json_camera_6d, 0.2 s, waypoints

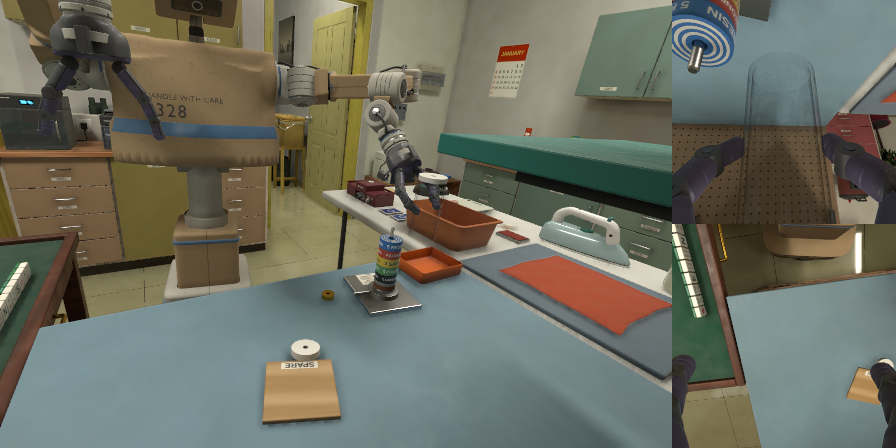R -356 -147 508, -9 93 35, 94 -4 33, 126, tips 0 -74 146, 0 74 147. L 194 -39 716, 37 89 -26, 79 -16 60, 52, tips 0 34 146, 0 -35 146. Base. Camera 425, 8 -93 -35
{"right": {"position": [-0.356, -0.147, 0.508], "rotation": [-0.324, -0.359, 0.875, 0.942, -0.039, 0.333], "gripper": 0.126, "thumb": [0.000, -0.074, 0.146], "index": [0.000, 0.074, 0.147]}, "left": {"position": [0.194, -0.039, 0.716], "rotation": [-0.492, 0.422, 0.761, 0.788, -0.156, 0.596], "gripper": 0.052, "thumb": [0.000, 0.034, 0.146], "index": [0.000, -0.035, 0.146]}, "base": [0.000, 0.000, 0.000]}

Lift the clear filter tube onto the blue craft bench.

{"right": {"position": [-0.356, -0.146, 0.508], "rotation": [-0.324, -0.359, 0.875, 0.942, -0.040, 0.332], "gripper": 0.126, "thumb": [0.000, -0.074, 0.146], "index": [0.000, 0.074, 0.147]}, "left": {"position": [0.211, 0.000, 0.731], "rotation": [-0.496, 0.427, 0.756, 0.781, -0.162, 0.604], "gripper": 0.038, "thumb": [0.000, 0.011, 0.140], "index": [0.000, -0.002, 0.136]}, "base": [0.000, -0.001, 0.000]}
